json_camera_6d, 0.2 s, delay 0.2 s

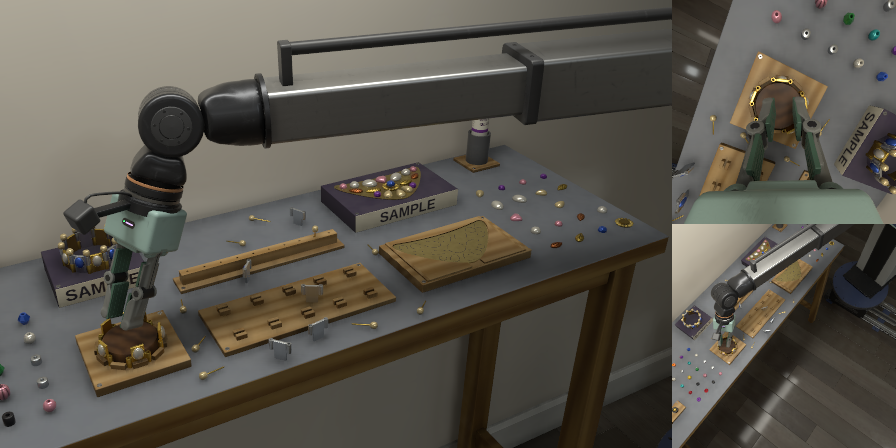R -246 100 877, -29 93 22, -82 -36 44, 20. Base. Camera 1447, 0 -87 -50
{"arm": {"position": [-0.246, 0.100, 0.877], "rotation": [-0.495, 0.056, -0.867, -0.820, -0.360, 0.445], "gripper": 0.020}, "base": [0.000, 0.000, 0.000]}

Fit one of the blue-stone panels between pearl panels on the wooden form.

{"arm": {"position": [-0.181, 0.061, 0.947], "rotation": [-0.300, 0.667, -0.682, -0.952, -0.249, 0.175], "gripper": 0.012}, "base": [0.000, 0.000, 0.001]}
